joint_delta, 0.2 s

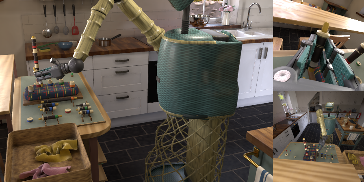R joints 140 -3 20 109 49 56 143, 887 -97 201, 90 -32 -30, -31 -95 7, 19. Torso joints 589. Base. Camera 723 1599 741, -22 -91 -36, -97 23 1

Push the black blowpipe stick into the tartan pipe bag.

R459496459485421600593481
